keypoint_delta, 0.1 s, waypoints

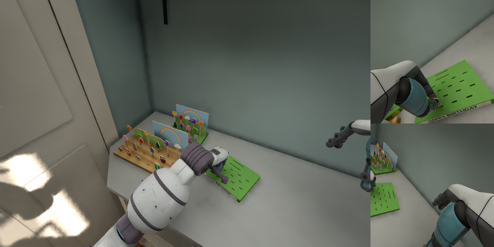R 444 361 305, 0 100 0, 13 0 99, 119, tips 21 -14 152, 30 130 154, 6 130 155. L 142 617 468, 9 99 12, -58 15 -80, 0, tips 22 -50 153, 25 -68 155, 9 -56 79. Base. Head 7 37. Camera 684, 0 61 79, 100 0 0

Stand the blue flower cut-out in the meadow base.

R500500500 L500501500500499500500499500t501489496i502511496m500501500 B500500500 E499500
